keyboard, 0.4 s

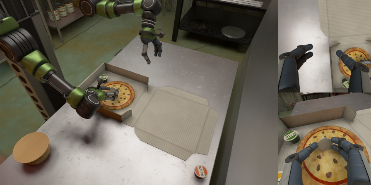R -140 672 661, 52 50 69, 80 0 -60, 34, tips 0 -26 145, 12 25 146, -12 25 147. L 71 541 769, 24 95 -19, -60 0 -80, 61, tips 0 40 146, 12 -39 146, -12 -38 147. Base. Camera 710, 0 72 69, 100 0 0

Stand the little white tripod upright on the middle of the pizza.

R> r17 k2 e6 j3 x15
